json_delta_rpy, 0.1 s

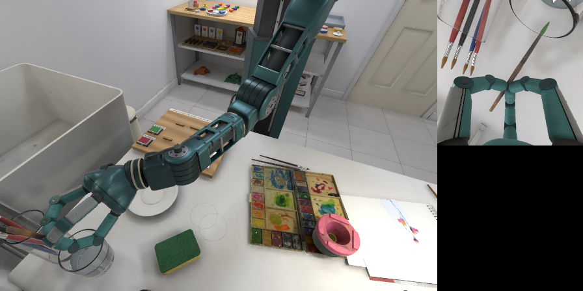R 557 -567 192, 74 -66 -14, 66 75 0, 2, tips 0 -15 135, 6 3 136, -6 3 137. Base. Camera 684 -330 539, -69 10 -72, 10 99 5

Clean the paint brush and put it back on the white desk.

{"arm": {"position": {"x": -0.5, "y": 0.5, "z": -15.3}, "rotation": {"roll": -0.2, "pitch": 0.0, "yaw": 0.1}, "grip": 0.00}}
